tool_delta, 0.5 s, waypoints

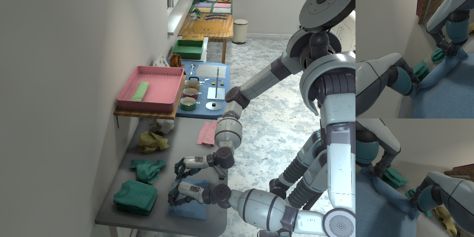R -4 1093 1116, -59 80 10, -81 -59 -4, 0, tips 20 48 154, 30 60 154, 6 62 155. L -27 1098 955, -58 81 9, 75 58 -31, 0, tips 21 -45 154, 30 -63 155, 6 -62 154. Base. Camera 1892, -1 56 83, 100 1 0

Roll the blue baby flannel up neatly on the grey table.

R502490495492498500500t502512496i499496498m500498499 L501511495509497500500t501487496i500505498m500502498 B500500500
